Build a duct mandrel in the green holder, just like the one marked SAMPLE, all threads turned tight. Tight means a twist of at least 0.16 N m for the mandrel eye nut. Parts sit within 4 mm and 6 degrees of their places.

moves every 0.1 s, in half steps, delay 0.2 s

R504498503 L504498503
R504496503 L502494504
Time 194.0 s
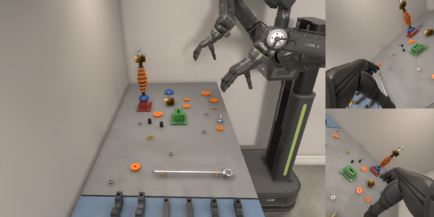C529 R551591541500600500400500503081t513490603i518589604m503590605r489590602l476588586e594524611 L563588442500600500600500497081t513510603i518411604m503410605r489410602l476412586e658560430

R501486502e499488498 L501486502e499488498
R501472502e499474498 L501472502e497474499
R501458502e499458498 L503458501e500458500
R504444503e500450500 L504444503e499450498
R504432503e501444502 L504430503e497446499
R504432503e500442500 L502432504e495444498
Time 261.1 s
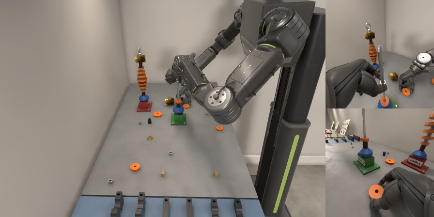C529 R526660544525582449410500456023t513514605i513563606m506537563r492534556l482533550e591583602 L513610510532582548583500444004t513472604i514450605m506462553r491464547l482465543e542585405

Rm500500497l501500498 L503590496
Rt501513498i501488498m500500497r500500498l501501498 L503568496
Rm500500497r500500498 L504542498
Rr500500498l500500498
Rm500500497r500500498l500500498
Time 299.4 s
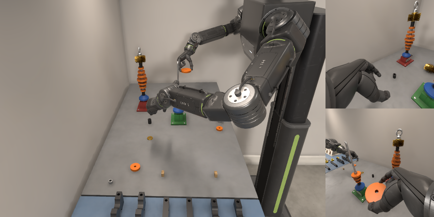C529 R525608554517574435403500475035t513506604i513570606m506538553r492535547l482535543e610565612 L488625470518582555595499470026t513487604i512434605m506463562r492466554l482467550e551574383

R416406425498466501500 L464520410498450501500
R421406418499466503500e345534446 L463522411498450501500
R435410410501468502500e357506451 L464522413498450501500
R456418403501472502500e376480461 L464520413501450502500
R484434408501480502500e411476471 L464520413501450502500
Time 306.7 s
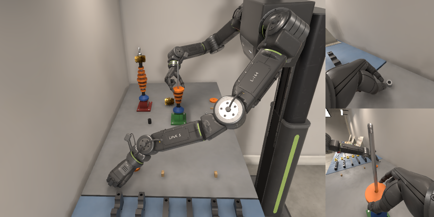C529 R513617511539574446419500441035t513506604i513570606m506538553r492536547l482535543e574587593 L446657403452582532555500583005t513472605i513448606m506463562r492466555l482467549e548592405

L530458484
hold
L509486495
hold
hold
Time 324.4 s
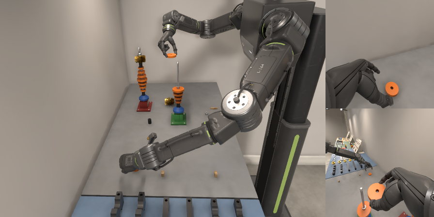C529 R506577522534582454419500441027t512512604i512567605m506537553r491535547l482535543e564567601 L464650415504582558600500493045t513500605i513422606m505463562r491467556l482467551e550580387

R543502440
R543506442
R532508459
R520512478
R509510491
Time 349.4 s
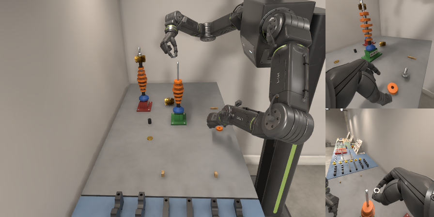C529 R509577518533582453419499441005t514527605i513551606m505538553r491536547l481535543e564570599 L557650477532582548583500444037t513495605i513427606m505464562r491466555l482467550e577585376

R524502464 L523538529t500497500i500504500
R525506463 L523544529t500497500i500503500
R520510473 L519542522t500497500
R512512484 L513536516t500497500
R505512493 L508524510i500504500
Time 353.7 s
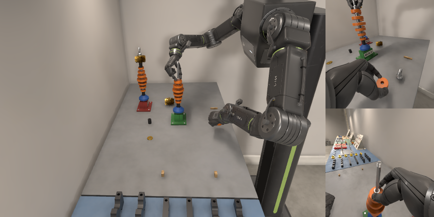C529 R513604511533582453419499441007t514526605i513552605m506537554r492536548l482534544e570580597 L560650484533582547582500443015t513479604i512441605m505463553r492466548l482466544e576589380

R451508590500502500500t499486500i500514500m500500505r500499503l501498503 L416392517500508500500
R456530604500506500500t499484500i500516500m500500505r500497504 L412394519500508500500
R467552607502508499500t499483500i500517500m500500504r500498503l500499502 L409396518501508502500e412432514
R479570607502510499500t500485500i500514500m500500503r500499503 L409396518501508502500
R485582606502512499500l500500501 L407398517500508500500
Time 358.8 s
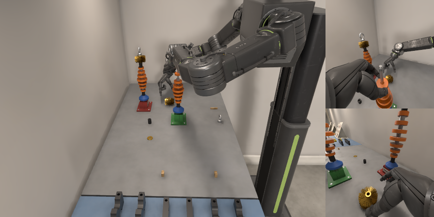C529 R500646562526582449410501456051t513496604i513582606m506537562r492534556l482533550e578587595 L513598510540582541572500431015t512480604i512441605m505462553r492465547l482465542e528559402

hold
hold
hold
Lt501494499i501506499
Lt499500500i500501500
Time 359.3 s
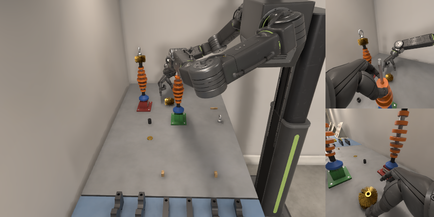C529 R500646562526582449410501456051t513496604i513582606m506537562r492534556l482533550e578587595 L513601510539582541572500431016t512480605i513441605m505462553r492465547l482465542e529560402

Lt500501500i500499500
Lt500502500i500498500
Lt500502500i500498500
Lt500503500i500497500
Lt500507500i500494500m500501503r500500502l500501503
Lt501506500i500495500m500500505r500501503
Lm500500505r500501506l501501505
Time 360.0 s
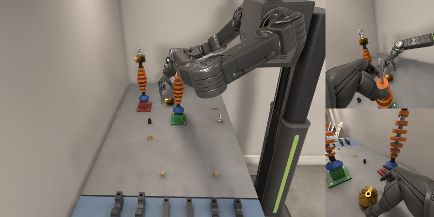C529 R500646562526582449410501456051t513496604i513582606m506537562r492534556l482533550e578587595 L513601510539582541572500431020t512483605i512438605m505462553r492465547l482465542e529560402

Lm500500505l500501503
Lm500501504
Lr500500502l500500501
Lm500500502l501500501
L500498496r500500502l501500502
L489496483
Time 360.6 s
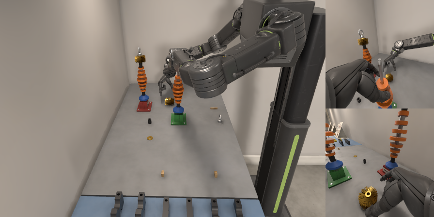C529 R500646562526582449410501456051t513496604i513582606m506537562r492534556l482533550e578587595 L513601510539582541572500431027t513489605i512433605m505464561r492466554l482467548e529560402

L470494466
L446500447500498500500
L424514432500494500500
L409542434500486500500
L406572444501478502500
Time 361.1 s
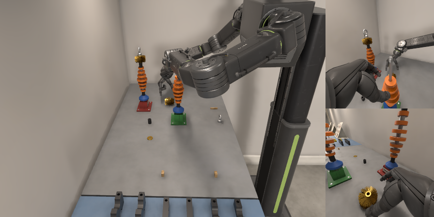C529 R500646562526582449410500456051t513496604i513582606m506537562r492534556l482533550e578587595 L508601505539582541573500431028t513489605i512433605m505463562r492466555l482467550e530559399

L410598460501472502500e507538512
R502498499 L414612472501466502500
L415620478500464500500
L416622480500462500500
L421622484501464502500
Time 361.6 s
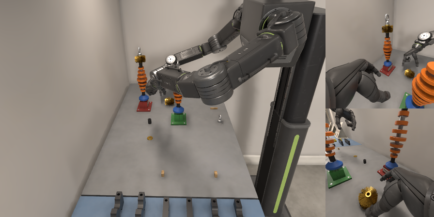C529 R500646562526582449410501456051t513496604i513582606m506537562r492534556l482533550e578587595 L489617496532582548583500444028t513489605i512433605m505463562r492466555l482467550e532564398

L430624493499466503500
L447616504499472503500
L470600516499478503500e502548570
L488574520
L499542514
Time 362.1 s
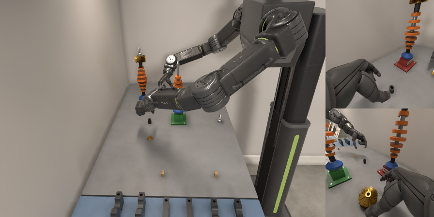C529 R500646562526582449410501456051t513496604i513582606m506537562r492534556l482533550e579587595 L475639494522582553592500462028t513489605i512433605m505463562r492466555l482467550e533576409

L502520508
hold
hold
hold
hold
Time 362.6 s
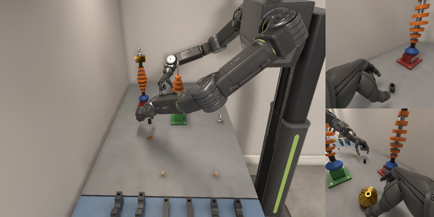C529 R500646562526582449410501456051t513496604i513582606m506537562r492534556l482533550e579587595 L473649497518582554595500467028t513489605i512433605m505463562r492466555l482467550e533580416

L508510511t500495500i500505500
L513524525
L516538533t500495500i500505500
L516544533t500495500i500505500
L513542525t500496500
L509534516500498500500t500496500i500504500
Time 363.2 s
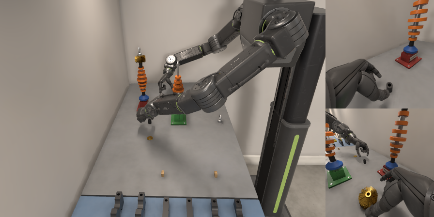C529 R500646562526582449410501456051t513496604i513582606m506537562r492534556l482533550e579587595 L474652500518582554595500467021t513484605i513438605m505463562r492466555l482467550e533582419

L507522508t500495500i500505500
Lt500495500
Lt500495500i500505500
Lt500495500i501505500
Lt500495500i501505500
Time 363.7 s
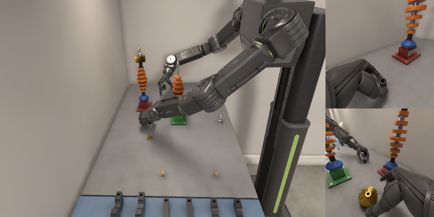C529 R500646562526582449410501456051t513496604i513582606m506537562r492534556l482533550e579587595 L475659503518582554595500468011t513478605i513444605m505463562r492466555l482467550e535586426

L504498498t500498500i500502500
Lt500495498i500505498m500500499
Lt500491497i501509497m500500497r500500498l500500498
Lt501488496i502512496
Lm500500497r500500498
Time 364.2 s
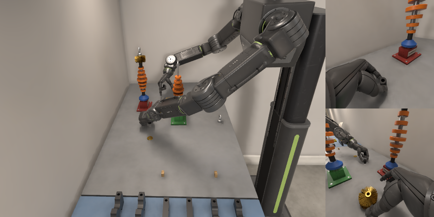C529 R500646562526582449410501456051t513496604i513582606m506537562r492534556l482533550e579587595 L475659503518582554595500468006t513474605i513448606m505463562r492466555l482467550e535586426

Lt502488496m500500497r500500498l501500498
Lr500500498
Lm500500497r500500498l500500498
hold
Lt501489497m500500498r500500498l500500498
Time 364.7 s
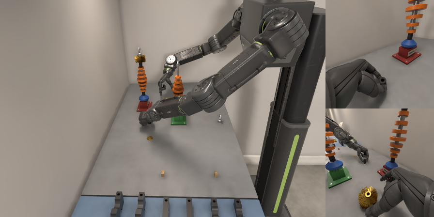C529 R500646562526582449410501456051t513496604i513582606m506537562r492534556l482533550e579587595 L475659503518582554595500468004t513473604i513448605m505463558r492466552l483467547e535586426

Lm500500498r500500498
hold
L504496498m500499498r500499498l500499499
hold
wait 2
L504472498500502500500r499499499l500499499
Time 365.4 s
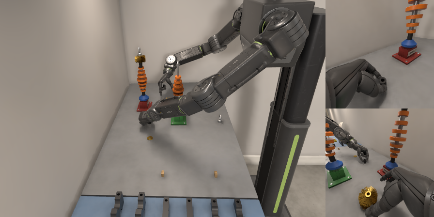C529 R500646562526582449410501456051t513496604i513582606m506537562r492534556l482533550e579587595 L475659503518582554595500468005t513473604i513448605m506462553r492465548l482466544e535586426

L505444497
L509410495500506500500
L515386494500512500500e479444436
L525368491500516500500e479436429
L537360489500520500500e481430428
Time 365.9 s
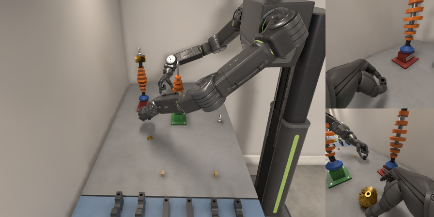C529 R500646562526582449410501456051t513496604i513582606m506537562r492534556l482533550e579587595 L476650503519582554594500466005t513473604i513448605m506462553r491464547l482465543e533583421

L547358486500522500500e487428430
L552356483499524498500
L555358484501526497500
L555358484501528497500
L555358484501528497500
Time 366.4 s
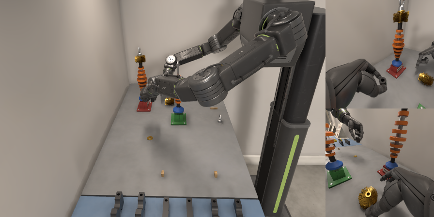C529 R500646562526582449410501456051t513496604i513582606m506537562r492534556l482533550e578587595 L482623501525582551589500455005t513473604i513448605m506462553r491464547l482465543e530570407

L555356484500528500500
L556358485500526500500e500432463
L559360491499526498500e500436470
L566372505501524497500e496440484
L575388520501520497500
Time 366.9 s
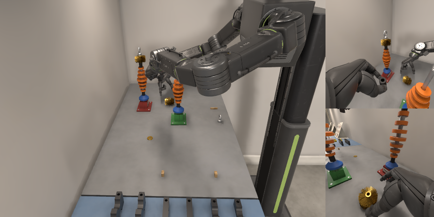C529 R500646562526582449410501456051t513496604i513582606m506537562r492534556l482533550e578587595 L493595498534582546580501440005t513473604i513448605m506462553r491464547l482465543e530556397

L575418537501516497500
L566446541
R502498499 L545470532500508500500
L526486518
L513494507
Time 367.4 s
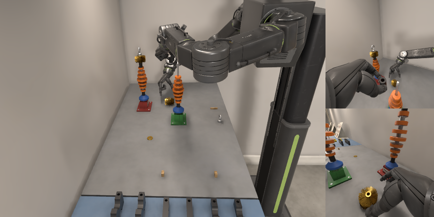C529 R500646562526582449410501456051t513496604i513582606m506537562r492534556l482533550e578587595 L506577503539582541573500432005t513473604i513448605m506462553r491464547l482465543e529547396

hold
hold
hold
hold
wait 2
L501500497
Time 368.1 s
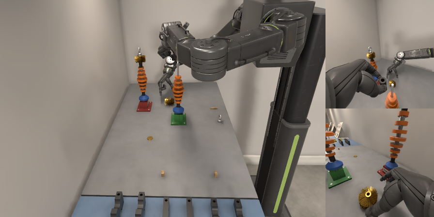C529 R500646562526582449410501456051t513496604i513582606m506537562r492534556l482533550e578587595 L508576505540582541572500430005t513473604i513448605m506462553r491464547l482465543e528546398

Lt503489497
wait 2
R508512486t500502500i500498500 L514498508
R513526474t500507501i500496501r500500499 L525500521
R516538466t500503500i500499499r499500500 L531502528
R515544469t500503500i500499500 L531506527t500489497
